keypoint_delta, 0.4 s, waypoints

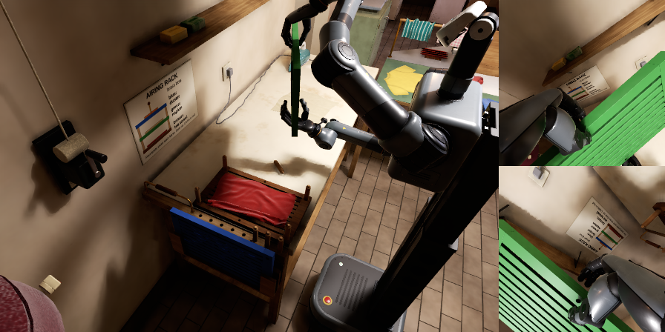R 183 697 1104, -29 -95 5, -94 30 17, 50, tips 17 14 124, 27 80 125, 6 80 125, -16 80 121. L 163 446 1106, 0 100 1, 98 0 -18, 15, tips 17 -30 123, 25 -62 125, 6 -61 125, -14 -60 121. Base. Camera 1885, 0 69 73, 100 0 0

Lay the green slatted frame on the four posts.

R499496500505500499497502500t500500500i500500500m500500500r500500500 L500499500487500502514500498t503474490i499517493m500507497r500501500 B500500501
